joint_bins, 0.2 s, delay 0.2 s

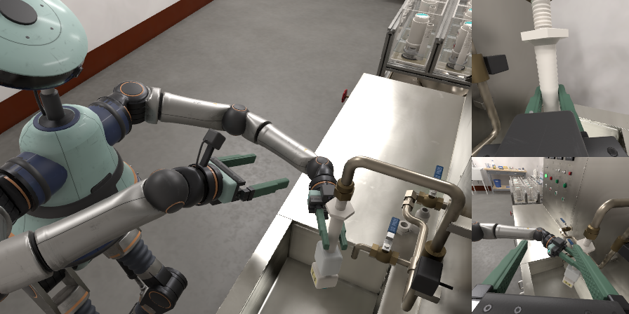R joints 118 31 -95 85 -46 34 -22, 537 49 609, 35 87 -36, 93 -38 0, 80. L joints 78 30 -77 50 -11 44 88, 688 84 443, 46 -89 0, -89 -46 0, 25. Torso joints 301. Camera 766 -509 1150, -36 68 -65, 88 47 1

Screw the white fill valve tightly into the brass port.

127 128 128 127 128 128 127 255 122 145 126 183 126 48 133 48 128
